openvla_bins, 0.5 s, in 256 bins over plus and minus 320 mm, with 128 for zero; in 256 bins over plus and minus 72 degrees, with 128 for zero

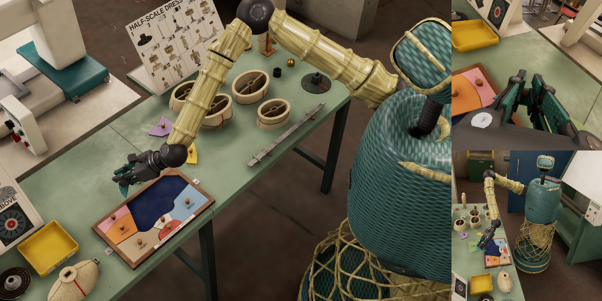R -339 89 1669, -79 35 51, 9 -76 65, 13. Camera 2176, -2 -65 -76

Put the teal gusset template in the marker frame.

178 126 134 129 153 157 0
